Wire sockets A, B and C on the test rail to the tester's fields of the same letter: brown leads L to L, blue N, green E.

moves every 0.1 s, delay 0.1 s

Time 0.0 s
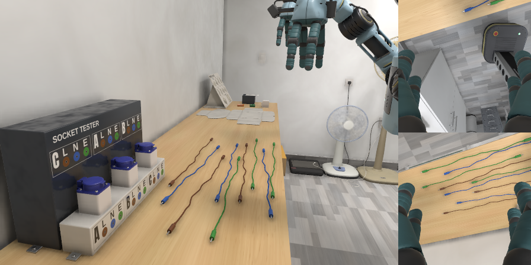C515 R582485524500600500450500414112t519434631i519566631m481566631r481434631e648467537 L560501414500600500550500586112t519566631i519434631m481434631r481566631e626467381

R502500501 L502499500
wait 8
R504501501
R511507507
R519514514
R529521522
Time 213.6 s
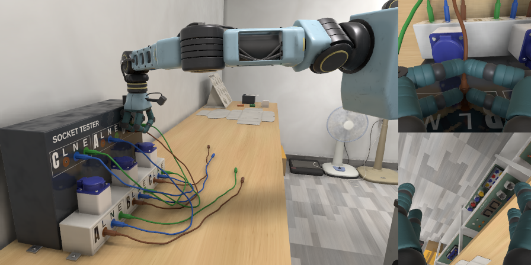C515 R669512518500600500404500472112t519434631i519566631m481566631r481434631e738468488 L456557467500600500471500404000t519505608i519493608m481491607r481509607e503494408

hold
L500502500i500521478r500481482
L501500499t500492491i500514485m500513488r500487488
L503491499t500506498i500498496m500499498r500501498
L508481498500502499500t500516500i500485500m500487502r500512502
L520472497500510499500t500518502i500482502m500485503r500515503
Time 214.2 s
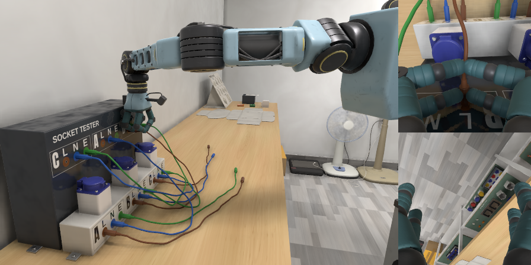C515 R669512518500600500404500472112t519434631i519566631m481566631r481434631e738468488 L456556467500600500471500404000t519506607i519494607m481491606r481510607e503494407

L534469497500520499500i500484503
L543478510500530499500t500506501i500492501m500493501r500507501
L546490525500538499500t500501500m500498500r500502500
L542501538500542499500
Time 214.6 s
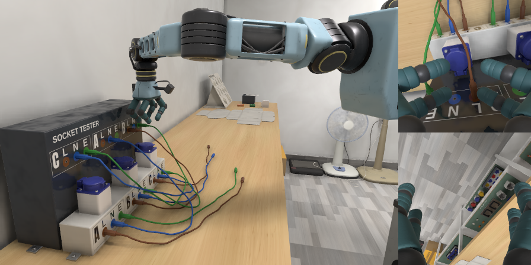C515 R669511518500600500404500472112t519434631i519566631m481566631r481434631e738468488 L465547467501600500453500412030t519523609i519477609m481477609r481523609e505487402

L537507543500544499500
L532511544500544499500
L531513543500544500500e498527533
L531516542500544500500e500524536
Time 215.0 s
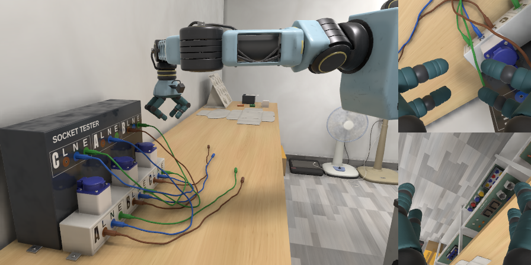C515 R669512518500600500404500472112t519434631i519566631m481566631r481434631e738468488 L478549481502600499415501447031t519523609i519477609m481477609r481523609e503495410

L531519542501543500500
L531523542501542500500
L530525541501539500500
L527523537500532500500
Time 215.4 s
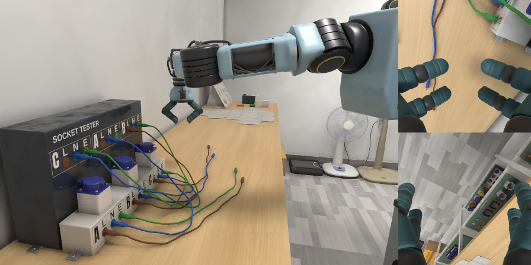C515 R669511518500600500404500472112t519434631i519566631m481566631r481434631e738468487 L489556496501600498400501498031t519523609i519476609m481477609r481523609e504503422

L522519529500523501500
L514512518501513501500
hold
L502501501501502500500
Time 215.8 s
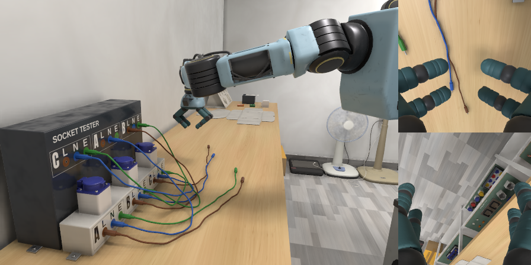C515 R669512518500600500404500472112t519434631i519566631m481566631r481434631e738468487 L496563508500600498404501529031t519523609i519476609m481477609r481523609e506509433

hold
hold
B501500500
B506496500
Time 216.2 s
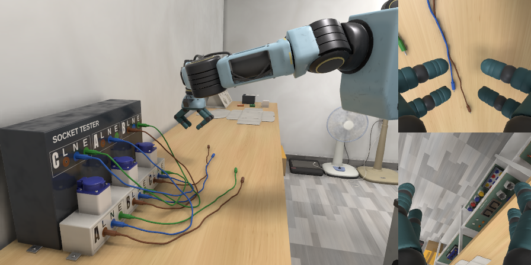C515 R669511518500600500404500472112t519434631i519566631m481566631r481434631e738468487 L497563508500600498405501531031t519523609i519476609m481477609r481523609e507509433

B516489500
B528482500
B539476500
B546472499
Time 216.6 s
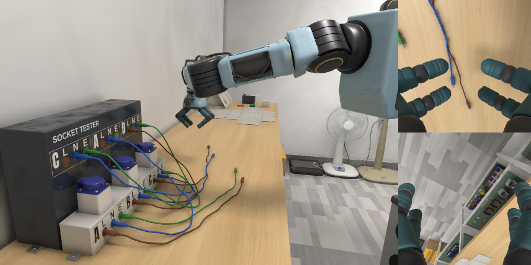C515 R671511524501600500404501472112t519434631i519566631m481566631r481434631e740468495 L499563514500600499405501531031t519523609i519476609m481477609r481523609e509510441

B550469499
B551468500
B549469500
B544472499
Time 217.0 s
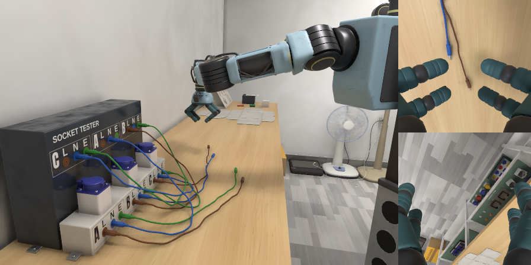C515 R678512550500600499404500472112t519434631i519566631m481566631r481434631e747468519 L506564540500600498405501531031t519523609i519476609m481477609r481523609e516510465

B537477499
B527483500
B516490500
hold
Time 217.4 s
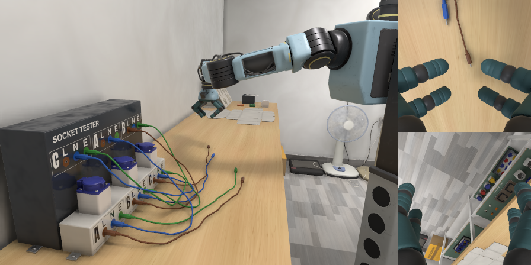C515 R684512569500600499404500473112t519434631i519566631m481566631r481434631e753468537 L512563559500600498405501531031t519523609i519476609m481477609r481523609e521509483

hold
hold
hold
hold
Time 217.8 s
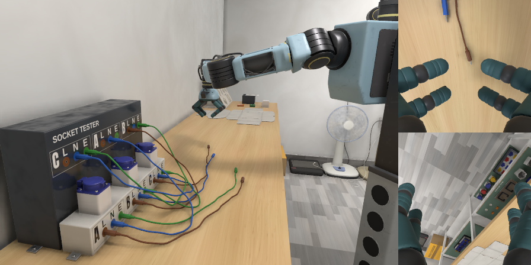C515 R684511568500600500404500473112t519434631i519566631m481566631r481434631e753468538 L512563559500600499405501531031t519523609i519476609m481477609r481523609e521509484

L502500502
hold
hold
hold
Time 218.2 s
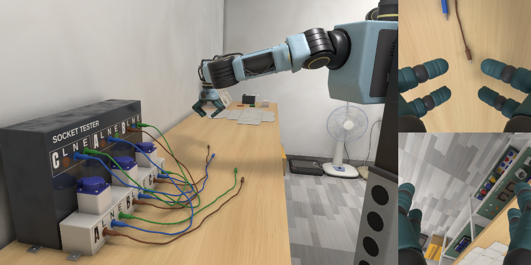C515 R684512570500600500404500473112t519434631i519566631m481566631r481434631e753468539 L512564561500600498405501531031t519523609i519476609m481477609r481523609e521509485

hold
hold
L500510500
L500523500
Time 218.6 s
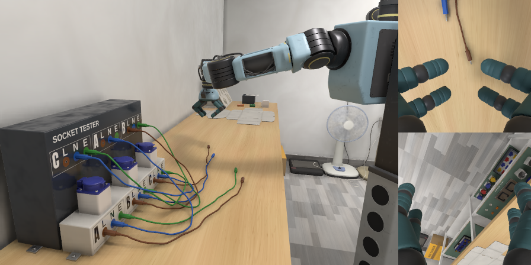C515 R684511569500600500404500473112t519434631i519566631m481566631r481434631e753468539 L512563560500600498405501531031t519523609i519476609m481477609r481523609e521509485

L499538501
L498546502500499501500
L498546502
L499540501
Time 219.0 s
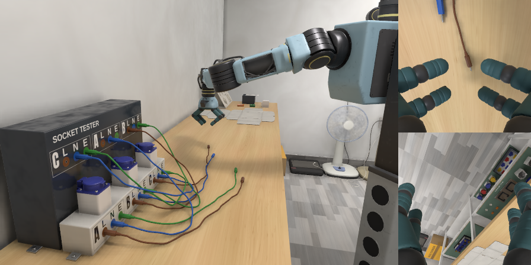C515 R684511569500600500404500473112t519434631i519566631m481566631r481434631e753468539 L512575561500600498405501531031t519523609i519476609m481477609r481523609e523513486

L500525500
hold
L500502499
hold
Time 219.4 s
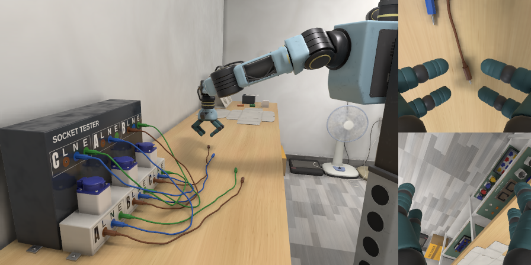C515 R684512569500600500404500473112t519434631i519566631m481566631r481434631e753468538 L511585561500600498405501531031t519523609i519476609m481477609r481523609e525517488

hold
L501507502501495500500t500495500i500505500m500505500r500495500
L503514504501490500500
L504521506500485500500t500495500r500495500
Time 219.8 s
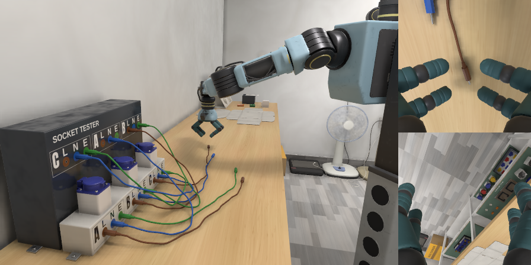C515 R684512569500600500404500473112t519434631i519566631m481566631r481434631e753468539 L511587562500600498404500528027t519521609i519478609m481479609r481522609e525517488

L504523506500483500500t500498500r500498500
L504525505500483501500t500496498i500506497m500506497r500494497
L503525503501485501500t500499500i500502500m500502500r500498500
L502523502501490501500t500496498i500506497m500506497r500494497
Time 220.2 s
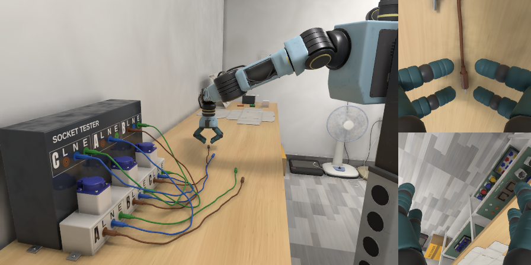C515 R684512569500600500404500473112t519434631i519566631m481566631r481434631e753468539 L512595564500600498400500508017t519517608i519483608m481483608r481517608e528521492

L501520501t500501501i500499501m500499501r500501501
L501515500t500500501
L501512499500500500500i500498502m500498502r500502502
hold
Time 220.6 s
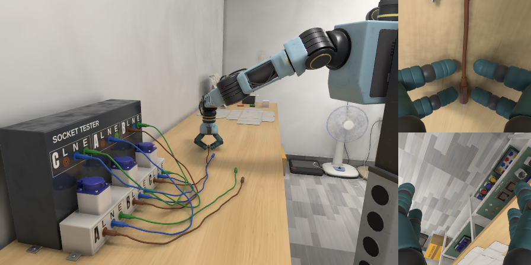C515 R684512569500600500404500473112t519434631i519566631m481566631r481434631e753468538 L513602565500600499400500502016t519516609i519484608m481484608r481516608e530524494

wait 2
Lt500501500m500499501r500501501
hold
Lt500496501i500504501m500504501r500496501
hold
